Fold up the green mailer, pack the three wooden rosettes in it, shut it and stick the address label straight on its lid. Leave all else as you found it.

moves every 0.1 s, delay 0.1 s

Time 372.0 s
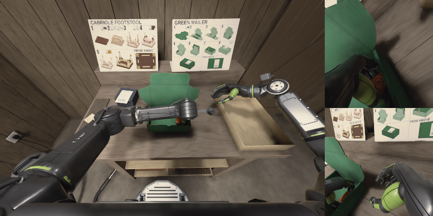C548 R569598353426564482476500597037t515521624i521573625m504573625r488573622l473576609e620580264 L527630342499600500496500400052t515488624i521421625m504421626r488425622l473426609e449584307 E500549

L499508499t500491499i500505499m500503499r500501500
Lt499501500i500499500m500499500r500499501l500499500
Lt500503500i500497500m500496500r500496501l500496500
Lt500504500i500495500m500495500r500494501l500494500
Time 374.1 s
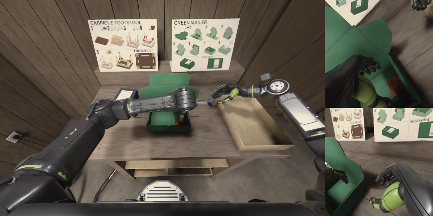C548 R569598353426564482476500597037t515521624i521573625m504573625r488573622l473576609e620580264 L518610340500600501496501400076t515498625i521408626m504408625r488407622l473408608e438575310 E500549

L445497499e449502492
L445498500e448501488
L446498499e450498485
L447498499e450496482
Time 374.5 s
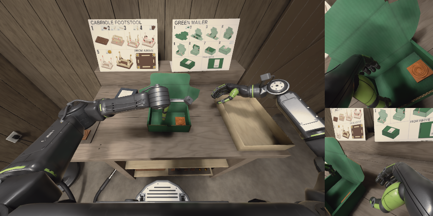C548 R569598353426564482476500597037t515521624i521573625m504573625r488573622l473576609e621580264 L495608340500600500496500400076t515499625i521408626m504408625r488407622l473408608e416575305 E500549

L446497499e451494478
L445497499t500501500i500499500m500499500r500499500l499497499
L446497499
L446498499500501500500
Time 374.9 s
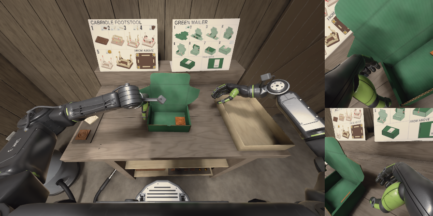C548 R570598353426564482476500597037t515521624i521573625m504573625r488573622l473576609e621580264 L471607340500600500496500400077t514499625i521408626m504407625r488407622l473406608e394573293 E500549

L446498500500506500500
L445499501500512500500
L446500501500515500500e461480452
L446500501500515500500
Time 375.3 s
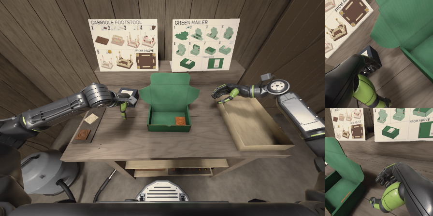C548 R570598353426564482476500597037t515521624i521573625m504573625r488573622l473576609e621580264 L448607340500600500484500401078t514500625i521407626m504407625r488406622l472405607e376567274 E500549

L445499501500514500500
L446500501500514500500
L446500502501515500500
L447500502501515501500
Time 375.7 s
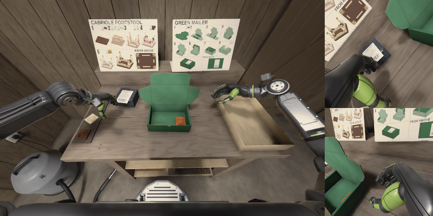C548 R570598353426564482476500597037t515521624i521573625m504573625r488573622l473576609e621580265 L425608341500600500463500407078t514500625i521407626m504407625r488406622l472405607e368559257 E500549

L448504501500513501500
L450510500500510500500
L453519500500505500500
L458524500
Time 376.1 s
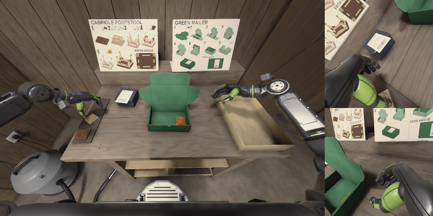C548 R570598353426564482476500597037t515521624i521573625m504573625r488573622l473576609e621580265 L402611342500600500448500415078t514500625i521407626m504407625r488406622l472405607e366557250 E500549

L475516500
L492505500
hold
hold
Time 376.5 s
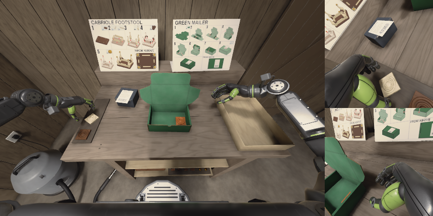C548 R570598353426564482476500597037t515521624i521573625m504573625r488573622l473576609e621580265 L393617342500600500447500415078t514500625i521407626m504407625r488406622l472405607e366558250 E500549

hold
hold
L501513500
L502527500
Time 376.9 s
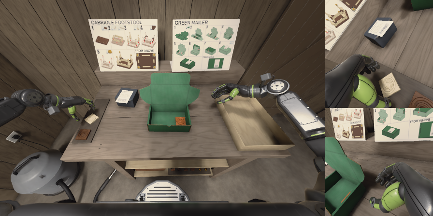C548 R570598353426564482476500597037t515521624i521573625m504573625r488573622l473576609e621580265 L393617343500600500447500415078t514500625i521407626m504407625r488406622l472405607e366559250 E500549

L502528500500499500500
L500522500
L501518500
L501515499
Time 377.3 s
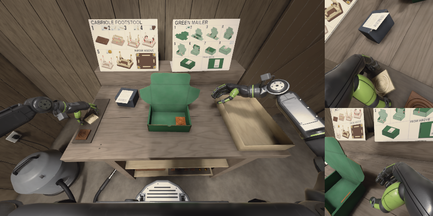C548 R570598353426564482476500597037t515521624i521573625m504573625r488573622l473576609e621580265 L394629343500600500448500415078t514500625i521407626m504407625r488406622l472405607e367562252 E500549

L500508499
Lt500499500
hold
Lt501499500
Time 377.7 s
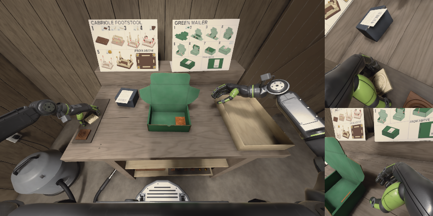C548 R570598353426564482476500597037t515521624i521573625m504573625r488573622l473576609e621580265 L394631344500600501448500414078t515500624i521407626m504407625r488406622l472405607e367563253 E500549

Lt501494500i500505500m500506501r500505500l500505502
L499503497t500488500i500511500m500512501r500512500l500511502
L499502497t500487500i500511500m500512500l500511502
L500501497t500487500i500511500m500512500r500512500l500512500
L500500498t500488500i500505500m500511500r500505500l500504500
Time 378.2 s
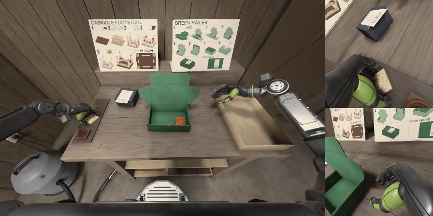C548 R570598353426564482476500597037t515521624i521573625m504573625r488573622l473576609e621580265 L394631343500600501448500414061t515493624i521418626m504417625r488418622l472417609e367562252 E500549

Lt500490500i500505500m500505500r500505500l500504500
Lt500493500m500502500r500501500l500502500
Lt501475496i499512498m500506498r500503499
Lt503459489i499521496m500511497r500506499
Lt504454486i499523494m500513496
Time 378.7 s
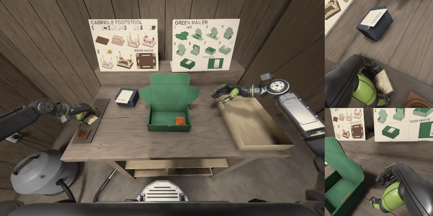C548 R570598353426564482476500597037t515521624i521573625m504573625r488573622l473576609e621580265 L394631343500600500448500415053t515489624i521421626m504421625r488422622l472423609e367562252 E500549

L500499498t504454485i499526494m500515496r500506499l500503500
L500491498
L500481498t502458487i500525494
L500471499t501462489i500523495m501514496
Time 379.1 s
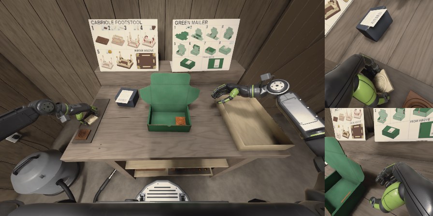C548 R570598353426564482476500597037t515521624i521573625m504573625r488573622l473576609e621580265 L394629343500600500448500415051t516487624i520420625m503420625r487425621l472425609e367561251 E500549

L500468499t501465491i500521496m501513497r500502500
L501478499t500468493i500519497
Lt500470494m501512498
Lt499471494i500518497m501511497
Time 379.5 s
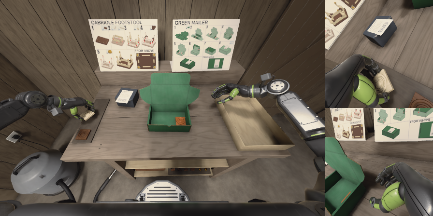C548 R570598353426564482476500597037t515521624i521573625m504573625r488573622l473576609e621580265 L394619343500600500448500415052t516487624i521420625m504420626r487425621l472426609e366559250 E500549

Lt500472494i500517497r500501500
L503497499500499500500m500511497
L517485498500494500500t501468493i500519497m500512497r500502500
L533473497500490500500t502464491i499521496m500513497
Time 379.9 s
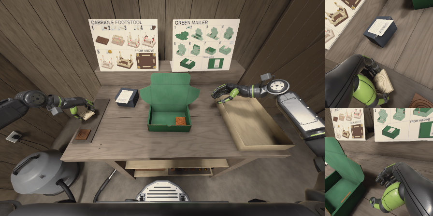C548 R570598353426564482476500597037t515521624i521573625m504573625r488573622l473576609e621580265 L395618343500600500450500414052t515488624i521421625m504420626r488424621l472426609e366558250 E500549

L543472497500488500500t502463491r500503500e501496507
L547479498500488500500e503499514
L549488498500489500500
L551495498500490499500
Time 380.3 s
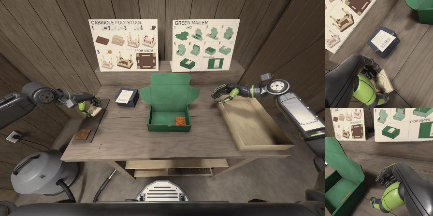C548 R570598353426564482476500597037t515521624i521573625m504573625r488573622l473576609e621580265 L414608342500600500465500406052t515487624i521421625m504420626r487424621l472426609e367558255 E500549

L552498497500490499500
L552499497500490500500
L552499497501490500500
L552498497500490499500t501464491
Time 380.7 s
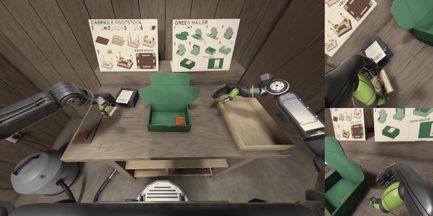C548 R570598353426564482476500597037t515521624i521573625m504573625r488573622l473576609e621580265 L437608341500600500480500402052t515487624i521421625m504420626r487424621l472426609e374565270 E500549

L552498497500490499500
L552499497500490500500e538513546
L552500497500493500500e541510543
L552500499500497500500e543509539
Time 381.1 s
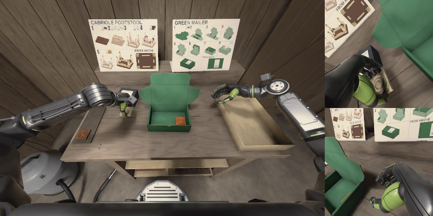C548 R570598353426564482476500597037t515521624i521573625m504573625r488573622l473576609e621580265 L459607340500600500494500400052t514487624i521421625m504420626r487424621l472426609e389571289 E500549

L552501499500499500500e544510534
L551501499e547508530
L551502498e548506526
L551502498e549505522
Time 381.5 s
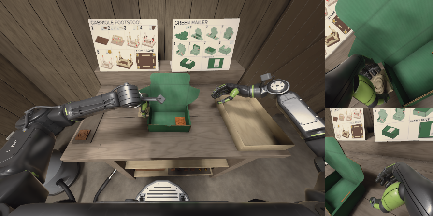C548 R570598353426564482476500597037t515521624i521573625m504573625r488573622l473576609e621580264 L482608340500600500496500400052t514487624i521421625m504420626r487424621l472426609e409574303 E500549

L551501499e549504518
L549502500e548502514
L542511503e541504509
L532520506e532508503
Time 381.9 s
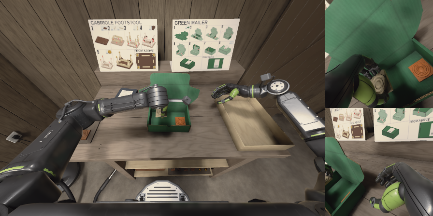C548 R569598353426564482476500597037t515521624i521573625m504573625r488573622l473576609e620580264 L504610341499600500496500400052t514487624i521421625m504420626r487424621l472426609e429576309 E500549

L517529505e517513498
L504534502e504516494
L498535499e499517493
L497530499
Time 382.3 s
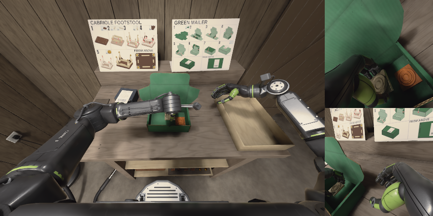C548 R569598353426564482476500597037t515521624i521573625m504573625r488573622l473576609e620580264 L511624343499600500496500400052t514487624i521421625m504420626r487424621l472426609e433582307 E500549

L498523499t502465491i500520496m501513496
L499516499t502473495i500515498m500510498r500502500
L500508499t500491499i500505499m500504499r500501500
Lt499501500i500499500m500499500r500498501l500499500
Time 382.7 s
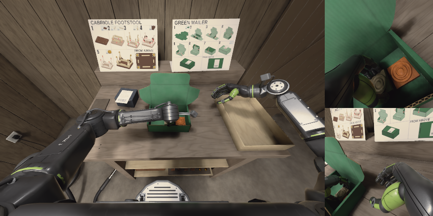C548 R569598353426564482476500597037t515521624i521573625m504573625r488573622l473576609e620580265 L511632343500600501496501400052t515488624i521421626m504421626r487425621l472426609e433586306 E500549

Lt499503500i500497500m500496500r500496501l500496500
Lt499504500i500495500m500495500r500494501l500494500
Lt500508500i500490500m500491500r500488501l501488500
Lt500505500i500493500m500495500r500486501l501491500
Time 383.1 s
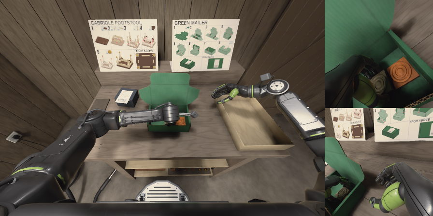C548 R569598353426564482476500597037t515521624i521573625m504573625r488573622l473576609e620580265 L511632343499600501496501400061t514492624i521416625m504416626r487422621l472420609e434586306 E500549

L498502498t501503500i500498500r501488500
Lr500497500l500498500
Lr500501500
Lt501502500r500503500l500498499
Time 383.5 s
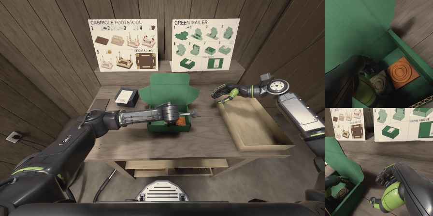C548 R569598353426564482476500597037t515521624i521573625m504573625r488573622l473576609e620580264 L511632343500600500496500400067t514493624i521412625m504412626r488409622l473411609e433586305 E500549

Lt502502500
Lm500501499
L499499498
L499488498t502503500
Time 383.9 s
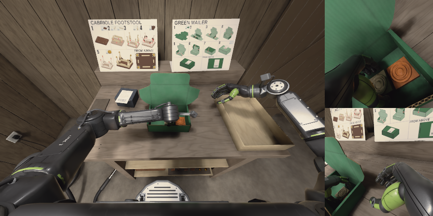C548 R569598353426564482476500597037t515521624i521573625m504573625r488573622l473576609e620580264 L511632343500600500496500400066t515493624i521412625m504412625r488411622l473413610e433586305 E500549

L499473498t501504500i500499500m500498500r500499500l499495498
L499460498t499501500e502481509
L497456498t499503500i500496500m500495501r500496500l499493498e500478509
L485460494t499502500l499493498e490480506
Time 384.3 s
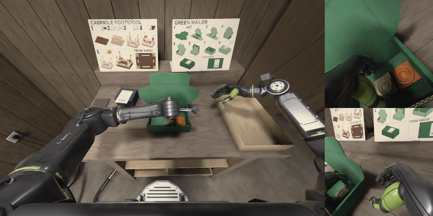C548 R569598353426564482476500597037t515521624i521573625m504573625r488573622l473576609e620580264 L511620342500600501496501400071t516497624i521411626m504411625r488411622l473412610e433579308 E500549

L470468491
L457481492
L449491494
L446496495
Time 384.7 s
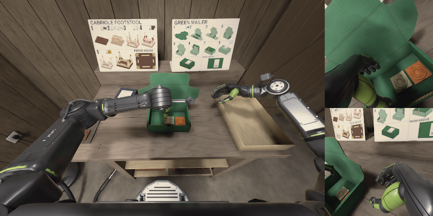C548 R569598353426564482476500597037t515521624i521573625m504573625r488573622l473576609e620580264 L497609340500600501496501400076t515499624i521408626m504407626r488408622l472406607e417575306 E500549

L447497495
L447497495e452493475
L447497495t500501500i500499500m500499500r500499500l500499500e452491471
L447497495500499500500e454490467
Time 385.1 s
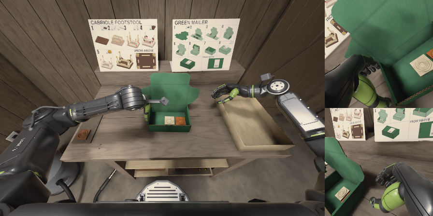C548 R570598353426564482476500597037t515521624i521573625m504573625r488573622l473576609e621580264 L474608338500600500496500400076t515499624i521408626m504407626r488408622l472406607e396573294 E500549

L447498493r500499500
L447498492500498500500
L447500490499497500500
L447500489500496500500
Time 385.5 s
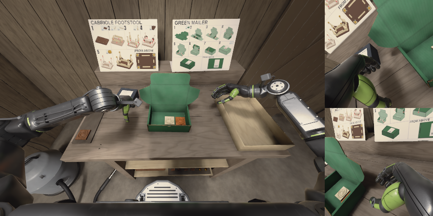C548 R570598353426564482476500597037t515521624i521573625m504573625r488573622l473576609e621580264 L451607335500600500498500400078t515500624i521407626m504407626r488407622l472406608e378568277 E500549

L448500489500496500500
L448499489500496501500
L448499489500497501500
L448500489500497500500
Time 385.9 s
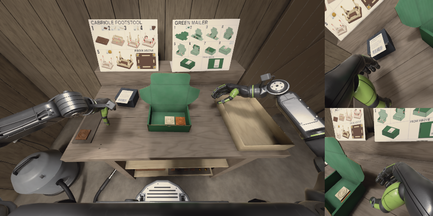C548 R570598353426564482476500597037t515521624i521573625m504573625r488573622l473576609e621580265 L429608331500600500504500400078t515500624i521407626m504407626r488407622l472406608e368560256 E500549

L448501489500497500500
L452507484500497500500
L457514478
L461519474
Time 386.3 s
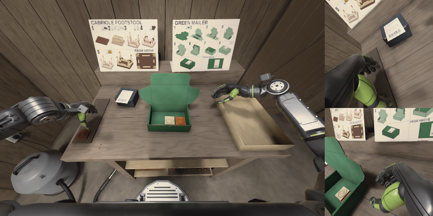C548 R570598353426564482476500597037t515521624i521573625m504573625r488573622l473576609e621580265 L407610325500600500508500400078t515500624i521407626m504407626r488407622l472406608e364549236 E500549

L465521473e503480468
L479513482
hold
L500500499
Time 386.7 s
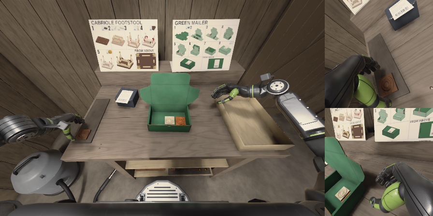C548 R570598354426564482476500597037t515521624i521573625m504573625r488573622l473576609e621580265 L395617316500600500508500400078t515500624i521407626m504407626r488407622l472406608e365543227 E500549

hold
hold
hold
L500513501500503500500
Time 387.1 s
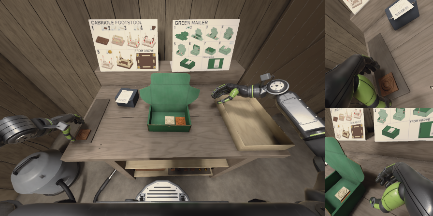C548 R570598353426564482476500597037t515521624i521573625m504573625r488573622l473576609e621580265 L395617316500600500508500400078t515500624i521407626m504407626r488407622l472406608e365543227 E500549

L500527504500505500500
L500528504500505500500
L500523502
L500518500500501500500
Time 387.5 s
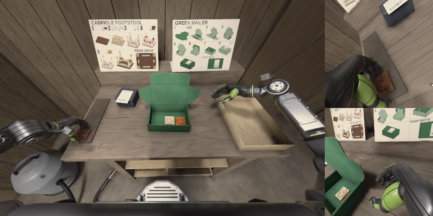C548 R570598353426564482476500597037t515521624i521573625m504573625r488573622l473576609e621580265 L395627318500600500502500400078t515500624i521407626m504407626r488407622l472406608e365547232 E500549

L501514499
L500507499
hold
L500504498499500500500
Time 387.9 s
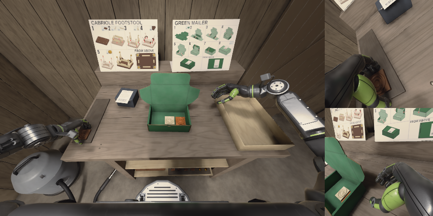C548 R570598354426564482476500597037t515521624i521573625m504573625r488573622l473576609e621580265 L395631319500600501502501400078t515500624i521407626m504407625r488407622l472406608e364548233 E500549

hold
hold
L500503498t500494500i500505500m500506501r500506500l500506502
L500502498t500488500i500511500m500512501r500512500l500512502
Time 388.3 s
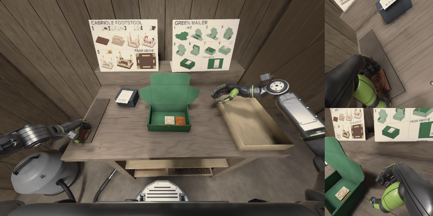C548 R570598354426564482476500597037t515521624i521573625m504573625r488573622l473576609e621580265 L395631319500600502502502400077t515500624i521407626m504407625r488407622l472407608e364548233 E500549

L500501498t500496500i500511500r500512500l500513501
L500500498t500503500i500511500m500512500r500512500l500509499
Li500505500m500512500r500505500l500501499
Li500505500m500505500r500505500l500502500
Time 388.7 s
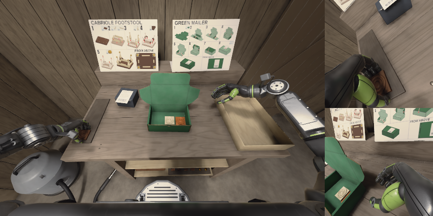C548 R570598353426564482476500597037t515521624i521573625m504573625r488573622l473576609e621580265 L395631318500600501502501400062t515496624i521420626m504419625r488422622l473422609e364548233 E500549

Li500505500m500505500
Lt500498500i500501500m500501500
Lt501481500i500508499m500505499
L500500498t502463495i500517496m501509497
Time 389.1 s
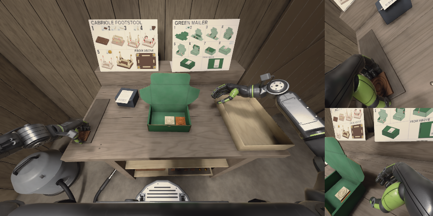C548 R570598353426564482476500597037t515521624i521573625m504573625r488573622l473576609e621580265 L395631318500600501502501400059t515497624i521422626m504424625r488425622l473423609e364548233 E500549

L500492498t503453489i499525494m501514496r500504500l500504500
L500481498t502456489i499523494r500507499
L500471499t502455487i499526493m500518495r500508498l500506500
L500468498r500507498
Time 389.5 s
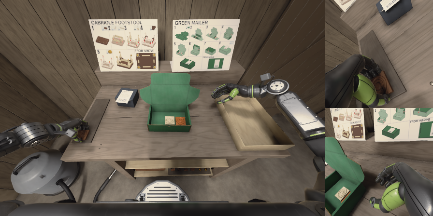C548 R570598353426564482476500597037t515521624i521573625m504573625r488573622l473576609e621580265 L395626318500600500502500400052t516490625i521424625m504424625r487427621l473427609e365545230 E500549

L500479498t502457489
L501492499t501461490i500523494m501516495r501503500
Lt500466493i500520496m501514496r501502500
Lt499472495i500516497m501511497
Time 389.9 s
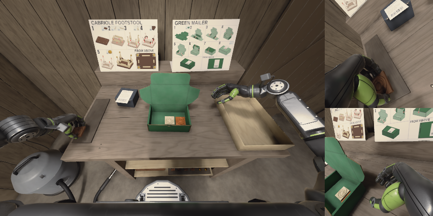C548 R570598353426564482476500597037t515521624i521573625m504573625r488573622l473576609e621580265 L395619318500600500502500400052t516491625i521424625m504425626r488429621l473430609e365544229 E500549

L502497501t499478497i500513498m500510498r500501500
L515487511t499480498i499512498m500511497
L529476521500501500500
L537473525t500474497i499515498m501512497
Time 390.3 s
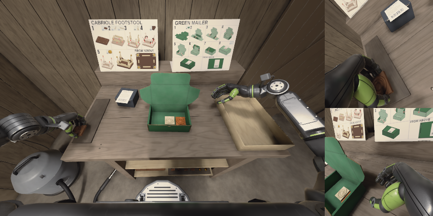C548 R570598354426564482476500597037t515521624i521573625m504573625r488573622l473576609e621580265 L400615322500600500501500400053t515492624i521425625m504425626r488429621l473430609e365548234 E500549

L541477523500501500500t501465494i500518496m501513496r500502500
L546486516500501500500t502461492i500520496m501514496
L550494510500501500500
L552498508501501500500t502462492i499519495r500503500e513523546
